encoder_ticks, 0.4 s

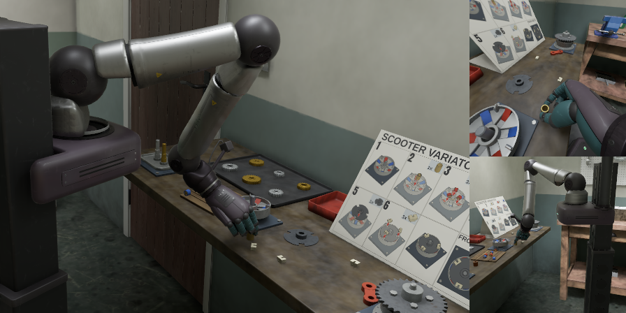R joints 45 76 28 122 42 -77 33, 408 -201 29, 52 -14 -85, -26 -97 0, 5, tips 15 33 125, 16 62 126, 6 43 74, -10 40 66, -22 39 59. Torso joints 847. Base. Camera -610 -820 624, 79 52 -33, 57 -82 7
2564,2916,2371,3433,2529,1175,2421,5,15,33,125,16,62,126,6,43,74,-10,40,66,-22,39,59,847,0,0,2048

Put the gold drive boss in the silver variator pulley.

2569,2900,2380,3445,2538,1175,2415,0,16,46,120,18,50,121,6,44,69,-10,40,61,-20,39,55,847,0,0,2048
